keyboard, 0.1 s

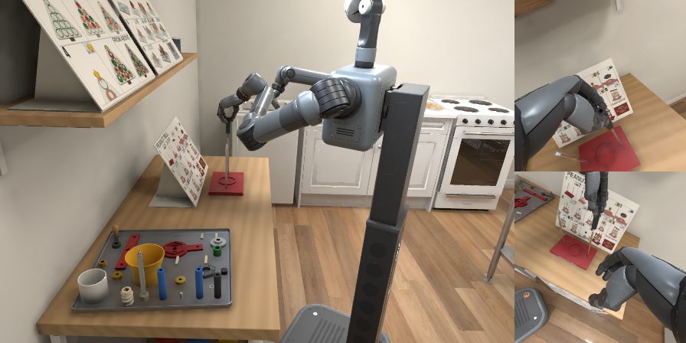R 78 467 1708, 21 94 -27, -98 21 -4, 40, tips 17 18 124, 26 75 125, 6 75 124, -15 75 121. L -114 442 1608, -5 95 31, 100 6 -1, 11, tips 17 -32 123, 25 -60 125, 6 -59 124, -13 -54 121. Base. Camera 739, 1 40 92, 100 -3 0

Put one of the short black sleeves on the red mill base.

R> x1 L> f3 x11
